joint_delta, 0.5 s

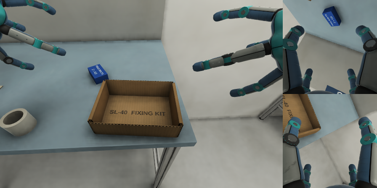R joints 1 17 -20 144 16 -87 98, 377 -163 199, 67 35 -65, 47 -88 0, 126, tips 0 -73 123, 73 0 123, 0 73 123, -73 0 123. L joints 14 41 -20 133 30 -77 12, 449 231 201, 69 -27 -68, -52 47 -71, 121, tips 0 68 123, 67 0 123, 0 -67 124, -67 0 123. Torso joints 609. Base. Head 0 46. Camera 156 0 324, 70 0 -72, 0 -100 0

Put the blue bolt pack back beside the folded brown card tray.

done
